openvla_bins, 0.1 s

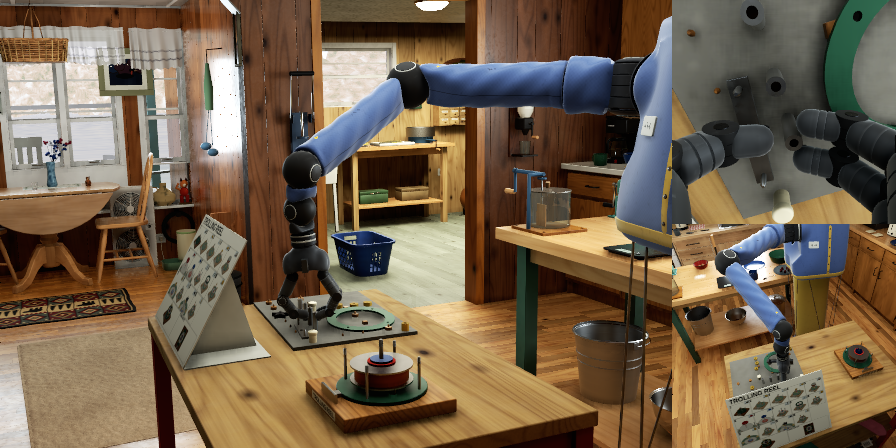R -56 226 1796, 11 98 15, 99 -10 -4, 15, tips 0 -19 158, 15 18 160, -15 18 160. Base. Camera 1396, -3 -99 -17

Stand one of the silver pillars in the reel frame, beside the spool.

128 128 128 128 128 128 23 128 130 127 128 127 128 128 126 128 128 128 128
